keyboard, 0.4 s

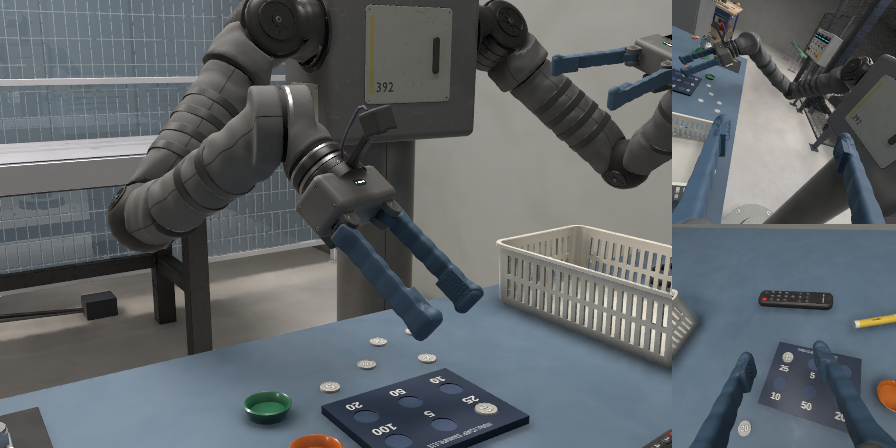R 99 220 593, 63 62 -46, -58 -2 -82, 70. L 371 29 1027, -94 21 -26, -31 -32 89, 124. Camera 319, 0 23 97, 100 0 0

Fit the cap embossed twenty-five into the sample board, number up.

R> a1
